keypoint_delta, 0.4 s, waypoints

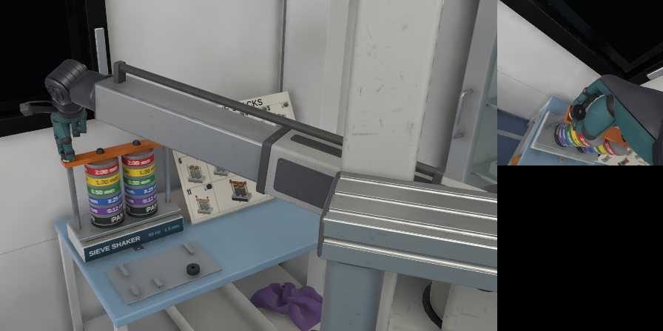R -409 544 1138, 0 100 0, -40 0 92, 23, tips 10 27 121, 24 63 123, 5 67 122, -8 29 64, -17 31 56. Base. Camera 814, 1 45 89, 100 -2 0

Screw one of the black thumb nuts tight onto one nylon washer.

R502499502512500500489500498t500498500i500503501m500502500r499500500l501500501 B500500500
